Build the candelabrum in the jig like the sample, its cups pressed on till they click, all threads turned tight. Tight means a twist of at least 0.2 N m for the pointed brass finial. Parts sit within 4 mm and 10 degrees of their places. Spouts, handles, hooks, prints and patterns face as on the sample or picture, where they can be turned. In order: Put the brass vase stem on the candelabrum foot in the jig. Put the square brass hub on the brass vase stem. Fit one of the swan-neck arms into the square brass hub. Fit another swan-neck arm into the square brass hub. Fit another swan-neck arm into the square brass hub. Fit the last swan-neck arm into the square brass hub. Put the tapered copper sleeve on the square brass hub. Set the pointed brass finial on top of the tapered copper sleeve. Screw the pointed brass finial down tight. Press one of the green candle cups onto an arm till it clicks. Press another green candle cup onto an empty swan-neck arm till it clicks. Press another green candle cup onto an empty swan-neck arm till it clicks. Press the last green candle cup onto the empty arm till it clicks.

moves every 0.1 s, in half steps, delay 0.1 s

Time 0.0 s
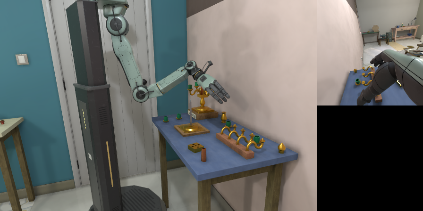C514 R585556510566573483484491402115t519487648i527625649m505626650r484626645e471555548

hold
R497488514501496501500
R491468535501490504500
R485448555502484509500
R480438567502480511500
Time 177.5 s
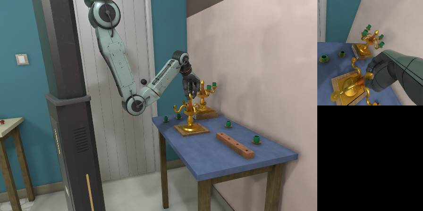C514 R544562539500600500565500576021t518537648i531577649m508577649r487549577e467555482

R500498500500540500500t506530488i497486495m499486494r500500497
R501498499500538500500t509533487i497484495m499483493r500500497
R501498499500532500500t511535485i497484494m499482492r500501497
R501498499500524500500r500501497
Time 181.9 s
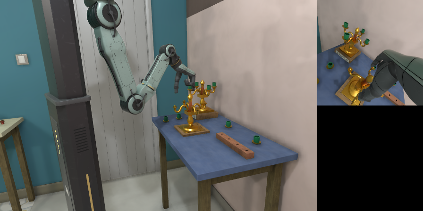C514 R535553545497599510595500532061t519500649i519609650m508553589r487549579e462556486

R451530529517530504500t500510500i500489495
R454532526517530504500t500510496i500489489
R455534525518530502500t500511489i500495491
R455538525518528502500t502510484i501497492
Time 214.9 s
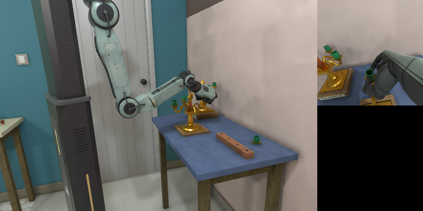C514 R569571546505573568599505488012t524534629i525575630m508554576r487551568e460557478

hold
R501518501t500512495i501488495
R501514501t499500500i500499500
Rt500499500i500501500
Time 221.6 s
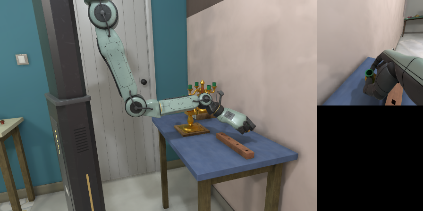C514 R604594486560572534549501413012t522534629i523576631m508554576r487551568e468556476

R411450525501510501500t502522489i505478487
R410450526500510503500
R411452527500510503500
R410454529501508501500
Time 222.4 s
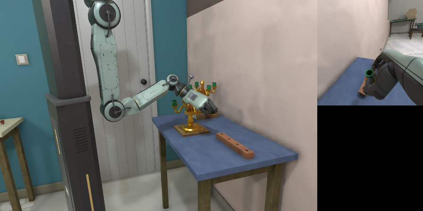C514 R564573497564573526535503406012t522534629i523576631m508554576r487552568e442558470

R412474546503508500500
R422478548503506500500
R446486544503504500500
R474494540501504501500
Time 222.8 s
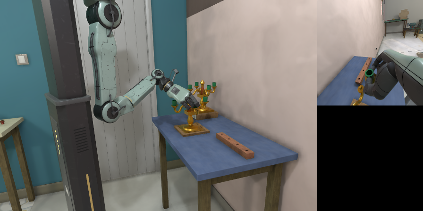C514 R545567506566572523529504404012t522534629i523576631m508554576r487552568e438558465

R496500528
R508500514t502521489
R508500503t502517492i504482490m500500499r499500499
R503500500t501512494i503486493m500500498r499501498
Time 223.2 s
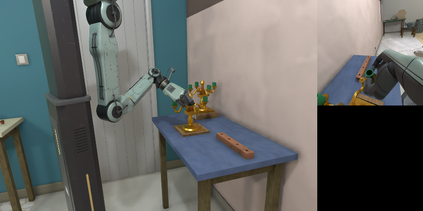C514 R542566512566572522527504404012t522534629i523576631m508554576r487552568e441558467

Rt501509495i502488494
Rt501509496
Rm500500501r500499501
hold
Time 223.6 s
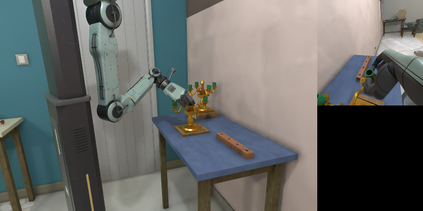C514 R542566512565572522527505404012t523534629i523576631m508554574r486553566e442558467

hold
hold
R520500506500500497500
R538502514500502494500
R540504514
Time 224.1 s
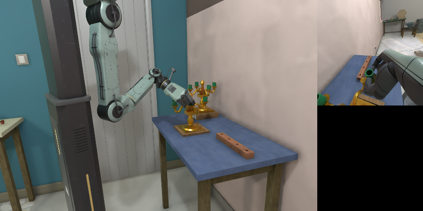C514 R544566513566572522527504404012t523534629i523576631m508554575r486552567e442558468

R536506510500500497500t500510495
R521502505t501512495i503486493
R504500502t501514493i503484491
Rt501515493i503483491
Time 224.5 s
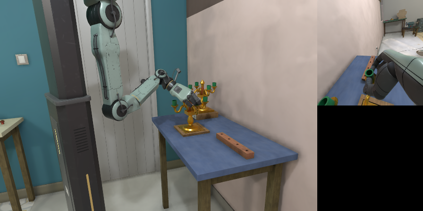C514 R552567515568570522527504404012t522534629i523576631m508554575r486552567e446558473

hold
Rt501513494i503485492
R501502499t500509496i502488494
R503506497
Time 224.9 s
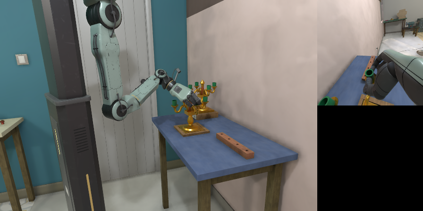C514 R551567515568570522527504404012t522534629i523576631m508554575r486552567e446558473

R501508499
R500508500
R500510500
R500510500
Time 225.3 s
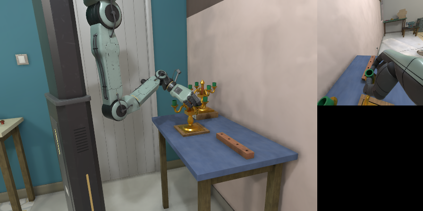C514 R552569515568570522527504404012t522534629i523576631m508554575r486552567e446558472

R500506500
hold
hold
R500504500
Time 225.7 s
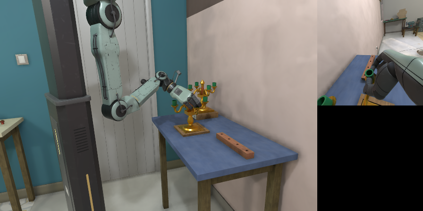C514 R552570515568570522527504404012t522534629i523576631m508554575r486552567e446558472

R500510500
R500514500499500501500
R500516500t501511495i503486493
R500520500t500514494i503484492
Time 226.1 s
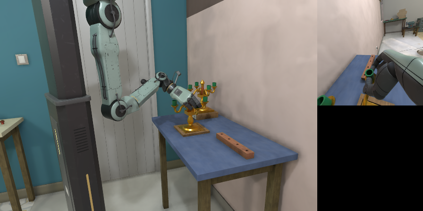C514 R552571515568570522527504404012t523534629i524576631m508554575r486552567e445558472

R500524500t500516493i504482491
Rt499518492i503480489
Rt500521490i503479488
Rt500522490i504478488
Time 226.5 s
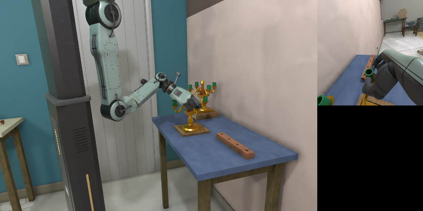C514 R552572515568570522527504404012t525534629i523576631m508554575r486552567e445558471

hold
Rt499517493i503483492
R503514503t499506498i501494498
R503510503t500499500i500500501
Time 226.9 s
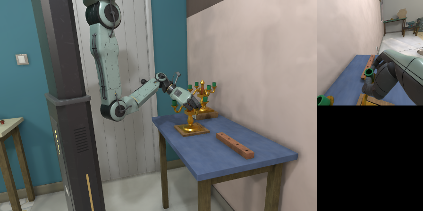C514 R552572515568570522527504404012t526534629i523576631m508554575r486552567e445558471

Ri500501500
R501508501i500501500
Rt499498500i500501500
R501502499t499496501i499503500
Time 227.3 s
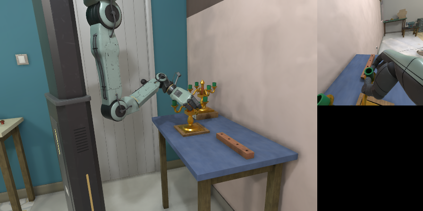C514 R552573515568570521527503404014t526532629i523577631m508554575r486552567e445558471

Rt499495500i499505500
Rt500496500
R497498500t500499499
R480482494t499498500i499508500m500499505r500498505
